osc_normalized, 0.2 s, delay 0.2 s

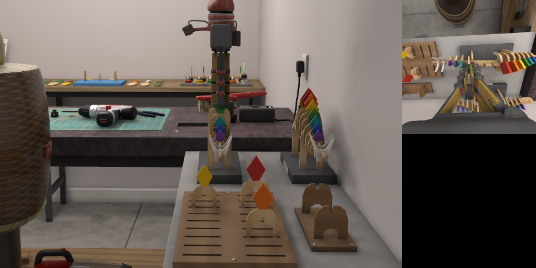R 597 140 190, 0 -1 -100, 4 100 -1, 5. Camera 527 -1311 382, 2 98 -19, 100 -2 0

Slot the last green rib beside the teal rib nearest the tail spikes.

[0.001, 0.001, -0.034, 0.000, 0.000, 0.000, 1.00]
